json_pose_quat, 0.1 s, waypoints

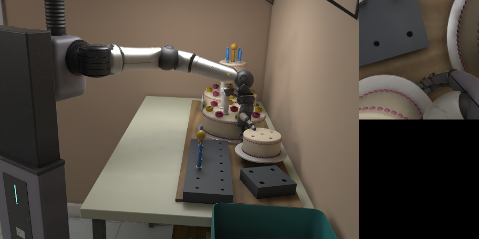R 356 -603 83, -54 -66 -52, 32 40 -86, 70, tips 13 -1 106, 20 81 106, 5 81 106, -8 36 48. Base. Camera -799 -1044 547, 80 51 -32, 54 -84 3
{"arm": {"position": [0.356, -0.603, 0.083], "rotation": [0.167, -0.292, -0.820, 0.463], "gripper": 0.070, "thumb": [0.013, -0.001, 0.106], "index": [0.020, 0.081, 0.106], "middle": [0.005, 0.081, 0.106], "ring": [-0.008, 0.036, 0.048]}, "base": [0.000, 0.000, 0.000]}

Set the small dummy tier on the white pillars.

{"arm": {"position": [0.358, -0.601, 0.134], "rotation": [0.167, -0.293, -0.819, 0.464], "gripper": 0.055, "thumb": [0.015, 0.043, 0.100], "index": [0.018, 0.059, 0.106], "middle": [0.005, 0.061, 0.104], "ring": [-0.008, 0.035, 0.048]}, "base": [0.000, 0.000, 0.001]}
